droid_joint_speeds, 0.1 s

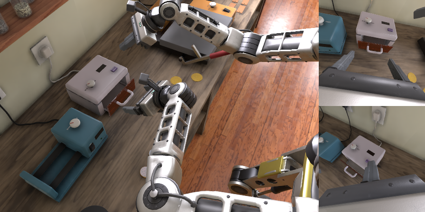R joints 48 19 -20 78 39 -72 156, 665 -185 185, 66 32 -68, 58 -79 19, 0. L joints 69 11 -91 90 -162 69 80, 553 -53 110, 77 -17 -62, -22 -98 0, 98. Torso joints 411. Camera 271 385 770, 25 -54 -81, -91 -40 -2

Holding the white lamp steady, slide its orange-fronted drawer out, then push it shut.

[0.33, -0.19, -0.09, -0.67, -0.11, 0.15, -0.04, 1.00, 0.23, -0.39, -0.30, -0.56, 0.27, -0.06, 0.27, 0.11, 0.000]
